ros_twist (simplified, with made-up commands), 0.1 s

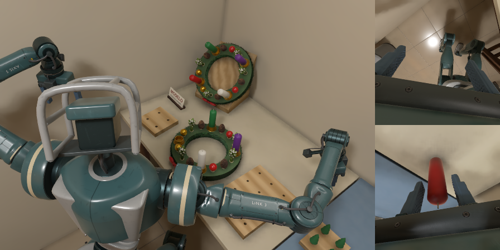R 324 -710 871, 3 -23 -97, 98 17 -2, 50. L 302 286 1084, 0 0 -100, 0 -100 0, 110. Base. Camera -393 -283 1716, 72 12 -68, 18 -98 2

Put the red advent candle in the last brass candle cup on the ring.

right_twist: {linear: {x: -0.004, y: 0.002, z: -0.002}, angular: {x: 0.00, y: 0.00, z: 0.00}}
right_gripper: {position: 0.027}
left_twist: {linear: {x: 0.000, y: 0.000, z: 0.000}, angular: {x: 0.00, y: 0.00, z: 0.00}}
left_gripper: {position: 0.110}
cmd_vel: {linear: {x: 0.000, y: 0.000}, angular: {z: 0.00}}
